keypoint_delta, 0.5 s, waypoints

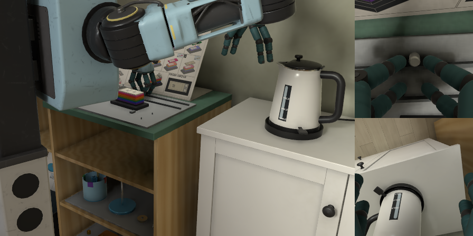R 197 202 1074, 0 100 0, -65 0 76, 112, tips 19 -66 131, 19 66 131, -19 66 131, -19 -66 131. L -125 436 1478, 0 100 0, 79 0 -61, 18, tips 19 18 131, 19 -16 130, -19 -17 130, -19 17 130. Base. Camera 463, 1 35 94, 100 -2 0

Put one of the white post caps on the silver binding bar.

R500500500 L500504500497500503505500497t500497500i500503501m500503501r500497501 B500500500
